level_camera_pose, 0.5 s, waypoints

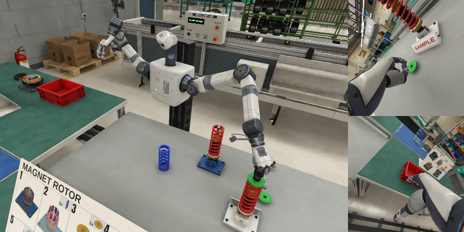R -426 464 1429, 0 100 0, -60 0 -80, 96, tips 15 -12 123, 21 106 124, 4 106 125, -13 107 122, -28 104 102. L 422 726 645, 25 95 -17, -4 19 98, 0, tips 33 -78 95, 29 -110 122, 5 -40 64, -10 -38 59, -22 -37 55. Base. Camera 783, 2 55 84, 100 -4 0
R393616607500600500440500420096t500500500i500500500m500500500r500500500l500500500 L606682411525595483496519598000t500500500i500500500m500500500r500500500l500500500 B500500500

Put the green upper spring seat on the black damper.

R394616607 L603676401487598483443507582000t500499500m500500501r500501501l500500501
